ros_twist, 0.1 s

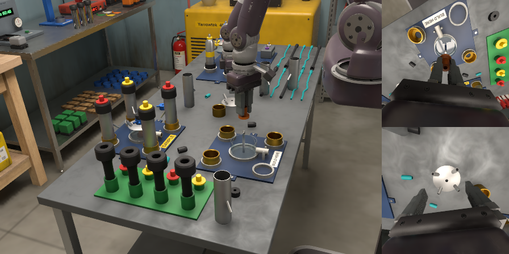R 517 -319 79, -1 -1 -100, -38 92 0, 94. L 366 55 168, 0 0 -100, 55 83 0, 18. Base. Camera 102 1049 681, 36 -80 -48, -92 -38 -6

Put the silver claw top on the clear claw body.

right_twist: {linear: {x: 0.000, y: 0.000, z: 0.000}, angular: {x: 0.00, y: 0.00, z: 0.00}}
right_gripper: {position: 0.094}
left_twist: {linear: {x: -0.005, y: 0.002, z: -0.034}, angular: {x: 0.00, y: 0.00, z: 0.00}}
left_gripper: {position: 0.013}
cmd_vel: {linear: {x: 0.000, y: 0.000}, angular: {z: 0.00}}
